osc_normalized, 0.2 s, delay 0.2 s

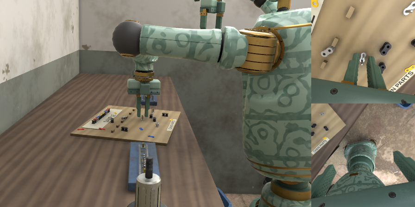R 395 -118 1171, 0 0 -100, 0 -100 0, 110. L 498 153 883, 0 0 -100, -71 -71 0, 16. Camera -229 1091 1205, 57 -79 -23, -81 -59 5

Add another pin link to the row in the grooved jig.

[0.000, 0.000, 0.000, 0.000, 0.000, 0.000, -1.00, 0.000, 0.000, 0.000, 0.000, 0.000, 0.000, 0.71]
